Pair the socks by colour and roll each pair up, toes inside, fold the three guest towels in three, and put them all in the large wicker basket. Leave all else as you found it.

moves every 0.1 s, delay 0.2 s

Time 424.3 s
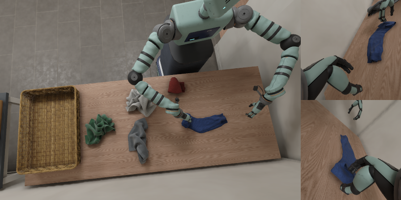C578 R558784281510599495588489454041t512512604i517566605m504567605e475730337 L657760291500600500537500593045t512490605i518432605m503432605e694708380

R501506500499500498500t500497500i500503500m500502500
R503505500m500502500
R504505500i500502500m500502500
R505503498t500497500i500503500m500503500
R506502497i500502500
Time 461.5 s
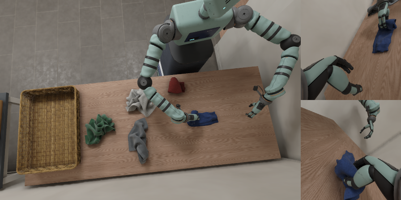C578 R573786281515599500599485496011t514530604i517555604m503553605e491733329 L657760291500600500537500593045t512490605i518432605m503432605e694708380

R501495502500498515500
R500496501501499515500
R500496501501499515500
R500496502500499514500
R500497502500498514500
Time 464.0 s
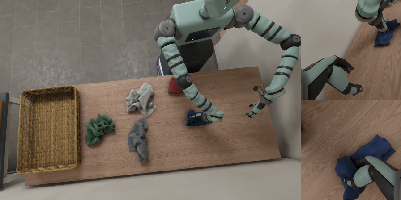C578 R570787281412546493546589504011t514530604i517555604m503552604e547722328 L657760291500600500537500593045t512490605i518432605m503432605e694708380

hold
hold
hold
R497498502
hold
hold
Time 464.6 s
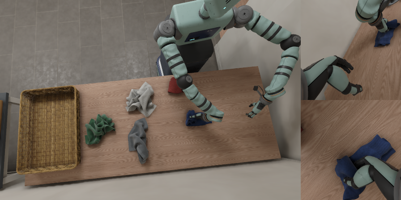C578 R570787282411546493546589504011t514530604i517555604m503552604e547722328 L657760291500600500537500593045t512490605i518432605m503432605e694708380

R498498503
hold
R498498502
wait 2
R498498502500500498500
R499498502500500495500
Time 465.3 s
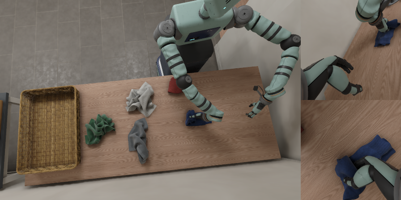C578 R570787282411546493546589504011t514530604i517555604m503552604e547722328 L657760291500600500537500593045t512490605i518432605m503432605e694708380

R499497502501500491500
R500497502501500487500e479490491
R500497502501500485500
R500497502501500485500
R501496502501500486500t500506498i500497500
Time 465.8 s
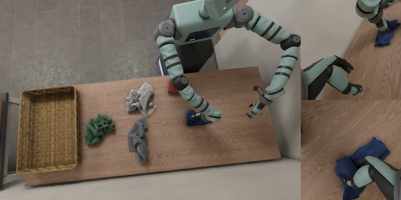C578 R571787282420559493559580505011t514530604i517555604m503552604e536717323 L657760291500600500538500593045t512490605i518432605m503432605e694708380

R501497502501500487500t499501499i500498500m500499500
R500497501501500487500t499494501i500500501m500503501
R501497501502500487500i500499501m500502501
R501498501502500487500t499491501i500503501m500506500
R501498501501500488500t499495500i501501500m500502500
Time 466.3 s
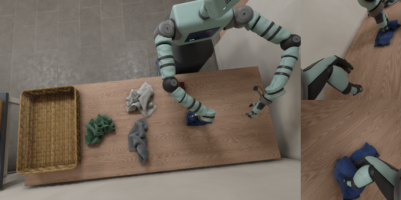C578 R573786282438578494578562507015t513527604i517556605m503554605e524717321 L657760291500600500537500593045t512490605i518432605m503432605e694708380

R501497501501500488500t499491500i501505500m500505500
R501497502501500488500t500499500i500501500m500501500
R501498502501500488500t500496500i500504500m500505500
R501498501501500489500t501501500i500501500m500501500
R501498501501500491500t500496500i500505500m500505500
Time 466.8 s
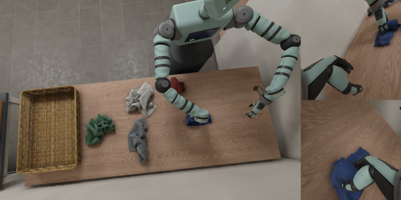C578 R575786283458590496590543508028t512518605i518559606m503559606e514719322 L657760291500600500537500593045t512490605i518432605m503432605e694708380

R501498501500500492500t500499500i500502500m500501500
R502498502500500493500t500495500i500505500m500505500
R502498501501500495500t500499500i500501500m500502500
R502499501501500496500t500495500i500504500m500504500
R502499502500500497500t500499500i500501500
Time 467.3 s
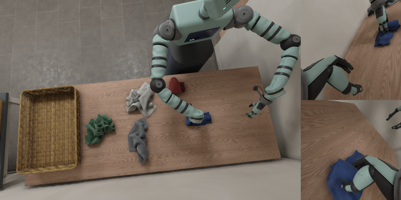C578 R576786283472596497596528509036t512515605i518564606m503564606e509722322 L657760291500600500537500593045t512490605i518432605m503432605e694708380

R502498502500500498500t500495500i500504500m500504500
R502498501500500498500t500499500i500502500
R502499501500500498500t500495500i500505500m500504500
R502498501500500498500t501497500i500502500
R501498502500500498500t501495500i500505500m500504500
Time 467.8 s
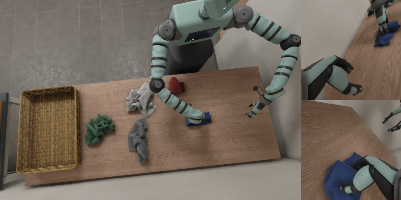C578 R578786283477597498597523509044t512512605i518567606m503568606e509723323 L657760291500600500537500593045t512490605i518432605m503432605e694708380

R501499502500500498500i500501500
R501499501t500495500i500505500m500505500
R502499501500500499500i500503500m500503500
R502499501t500494500i500506500m500505500
R502499502500500499500m500502500
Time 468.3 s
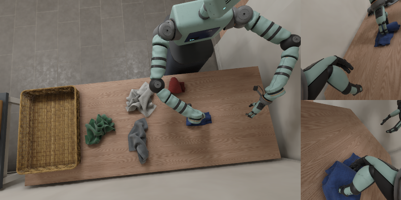C578 R579786283480598498598520509055t513506605i518573606m503574606e509724323 L657760291500600500537500593045t512490605i518432605m503432605e694708380

R502498502t500494500i500506500m500506500
R502499501500500499500m500502500
R502499501t500494500i500506500m500507500
R502499502t500497500i500503500m501503500
R503500502500500502500t500495499i500505499m501506499
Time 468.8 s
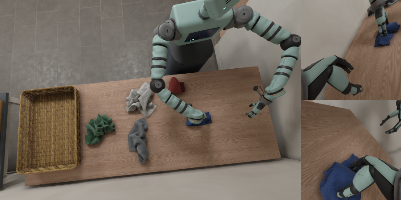C578 R581787283482598498598518509069t513498605i518580606m503579606e510725323 L657760291500600500537500593045t512490605i518432605m503432605e694708380

R504502502499500506500t500498500i499502500m500503500
R504501501499500508500m500502500
R503499501499500506500t500501500
R503499501499500504500t500503501i500499501
R502498501500500503500t500507502i500496501m500498500
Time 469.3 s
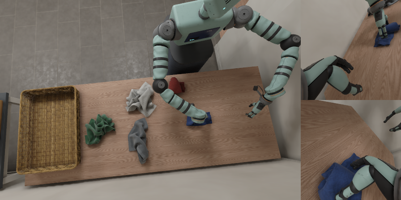C578 R583787283473596498596527509079t513493604i517585605m503585606e515724322 L657760291500600500537500593045t512490605i518432605m503432605e694708380

R502498502500500502500t500504500i500497500m500496500
R502499502499500502500i500499499
R502499501499500502500i500497499m500496500
R502498501500500502500t500501499m500496499
R502498502500500502500t500503499i500496498m500496499
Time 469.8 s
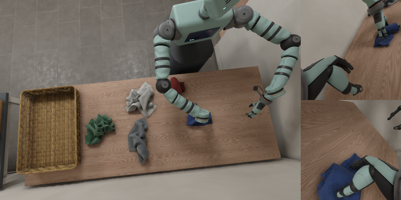C578 R584788283469595497594532509068t513499605i517579607m504581606e519723322 L657760291500600500537500593045t512490605i518432605m503432605e694708380

R501498502500500503500t500504500i501501499m500496500
R502498501500500503500t500505500i500498499m500495500
R502499501499500503500t500502500i501500500m500499500
R502499502499500503500t500506500i500496500m500499500
R502499501500500503500t500502500i500498500m500497500
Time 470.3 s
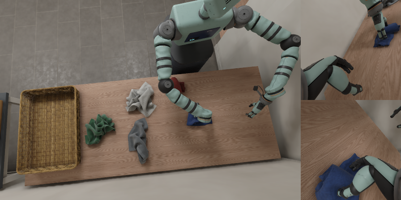C578 R586787284464593497593536509059t513503605i518576605m504575605e523722322 L657760291500600500537500593045t512490605i518432605m503432605e694708380

R502499501500500504500t500505500i500495500m500495500
R502498502499500504500t500504500i500496500m500495500
R502498502499501504500t500505500i500495500m500495500
R502499502500500504500t500504500i500495500m500495500
R502499501500500503500t499500500i500499500m500499500
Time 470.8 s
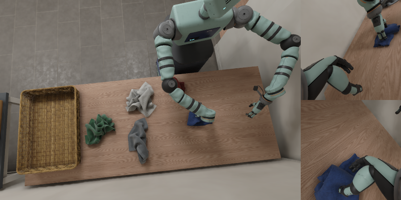C578 R587787284457590496590543508049t513508604i518571605m504570605e528721322 L657760291500600500537500593045t512490605i518432605m503432605e694708380

R501499501499500502500t500504500i500498500m500499500
R500498501499500502500t500502500i500498500m500499500
Rt500503500
Rt500507500i500495500m500497500
Rt500502500i500498500m500499500
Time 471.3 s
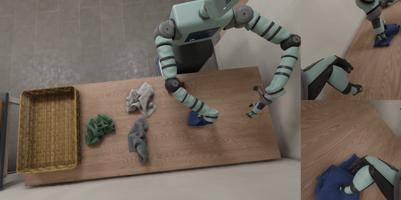C578 R588787284453588496588548507042t513512605i518566605m504567605e531721323 L657760291500600500537500593045t512490605i518432605m503432605e694708380

Rt500499500i500500499
Rt500498500i500502500
R499499501
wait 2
R499498501500500499500
R499495501501500497500t500499500i500501500m500501500
R498491501501500494500t500497500i500502500m500503500e492496499
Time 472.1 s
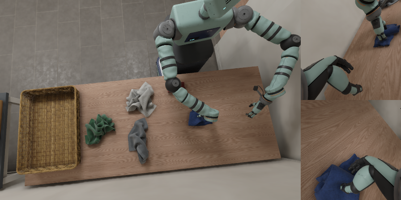C578 R589788284453588496588547507039t513513605i518566605m504565605e531721323 L657760291500600500537500593045t512490605i518432605m503432605e694708380

R497487501500500491500
R497485501501500489500i500502500
R497489501502500489500t500497500i500503500m500503500
R497492501501500490500
R496494501501500492500t500495500i500505500m500505500
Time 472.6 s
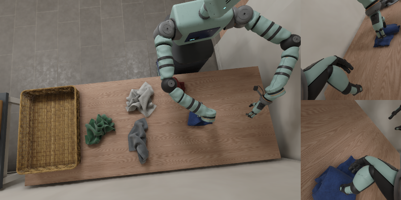C578 R589783284466594497594534508044t513511605i518568605m504568605e522719322 L657760291500600500537500593045t512490605i518432605m503432605e694708380

R496495501501500492500t500498500i500502500m500502500
R495495501500500492500t500494500i500506500m500506500
R493495501500500493500t500497500i500503500m500502500
R493495501501501493500t500493500i500507500m500507500
R493496501501500493500t500497500i500503500m500503500
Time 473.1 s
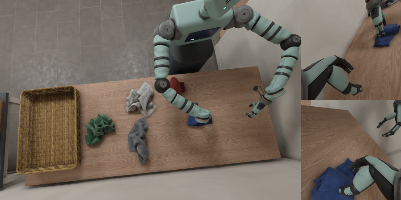C578 R587780283482598498598518509055t512506605i518573606m504573605e513721322 L657760291500600500537500593045t512490605i518432605m503432605e694708380

R493496501500500494500t500493500i500507500m500507500
R492497501500500494500t500497500i500503500m500503500
R492497501501500494500t500493500i500507500m500507500
R492498501501500495500t500497500i500503500m500503500
R492497501500500495500t500494499i500505499m500506500
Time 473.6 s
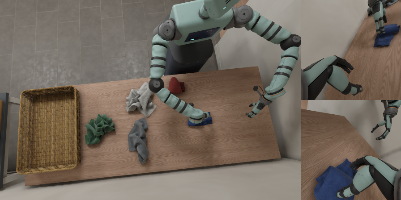C578 R584779283494600499599506508069t512498605i518581606m504580605e505724323 L657760291500600500537500593045t512490605i518432605m503432605e694708380

R493497502500500495500
R493497501501500495500t501495499i500504499m500505500
R494499501501500495500t501498500i500501500m500502500
R495498501500500496500t500498499i500502499m500503500
R495499501500500496500
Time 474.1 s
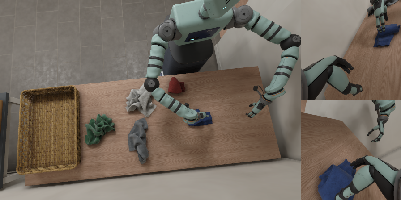C578 R581778283503600501600496508081t513491604i518588605m503587605e500727325 L657760291500600500537500593045t512490605i518432605m503432605e694708380

R496501501500500496500
R496505501500500497500t500499500
R496510501501500497500
R497513501500500497500i500503499m500499500
R498514501500500497500m500499500
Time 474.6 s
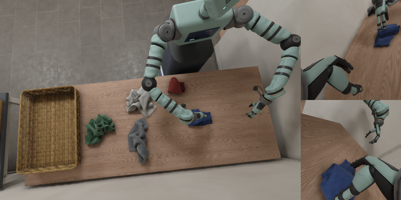C578 R579780283510599501599490508081t513490603i518586605m503590605e497731327 L657760291500600500537500593045t512490605i518432605m503432605e694708380

R498512501500500497500
R499510501500500496500
R500508502500500495500t500501500
R500505502500500496500
R499502501500500497500t500501500i499500500m500499500
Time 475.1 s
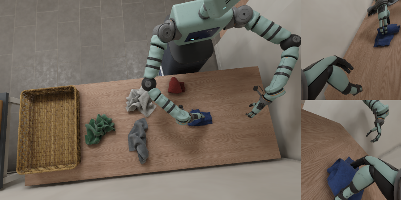C578 R578788283517598502598483509081t513490603i518587605m503589605e497737329 L657760291500600500537500593045t512490605i518432605m503432605e694708380

R499500501500500497500t500508502i500497501m500498500
R499500501500500498500t500510502i500496501m500497500
R499499501500500498500t500507502i500497501
Rt500499500i500500499m500497500
R499498501500500499500t500499500m500499500
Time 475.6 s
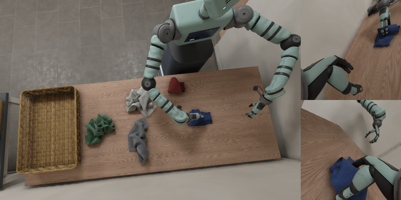C578 R578789283523597502597477508075t513497605i518584606m503587605e496740330 L657760291500600500537500593045t512490605i518432605m503432605e694708380

Rt500505500i500497500m500498500
R499499501500500499500t500510501i500496501m500497501
Rt500510501i500497501
R499499501500500499500t500507500i500498500m500497500
Rt500505500
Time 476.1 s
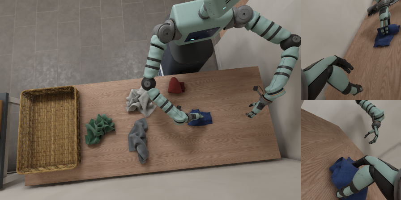C578 R578789283525597502597475509066t513503606i517579607m503584606e496740330 L657760291500600500537500593045t512490605i518432605m503432605e694708380

R499499501500500499500
Rt500503500i500498500m500497500e501499499
R500499501500500499500t500504499i500497499
R499499501500500498500m500497500
R499499502500500498500t500504499i500497499m500497500
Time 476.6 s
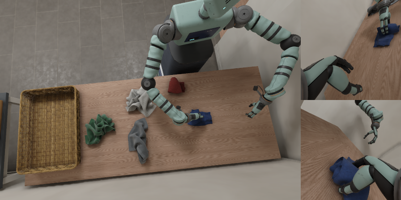C578 R578790283526597502596474508057t513509606i517577607m504580605e496740330 L657760291500600500537500593045t512490605i518432605m503432605e694708380

R499499502500500498500t500505499i500495499m500494499
Rt500506499i500494499m500493499
R499498501500500498500t500507499i500493500m500493500
R499498501500500497500t500508499i500493499m500493500
R499499501500500497500t500508499i500493499m500493500
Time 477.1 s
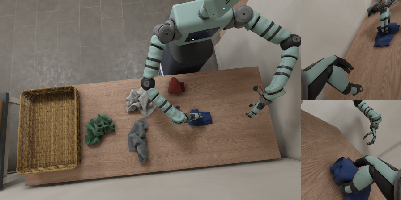C578 R578790283529596503595471508043t513515604i517570605m504573605e495742331 L657760291500600500537500593045t512490605i518432605m503432605e694708380

R499499501501500497500t500508499i500493499m500493500
R499499501501500497500t500507499i500494500m500494500
R499499501500500496500t500506499i500494500m500495500
R499499501500500495500t500506499i500494499m500495499
R499499501500500495500i500494499m500495499
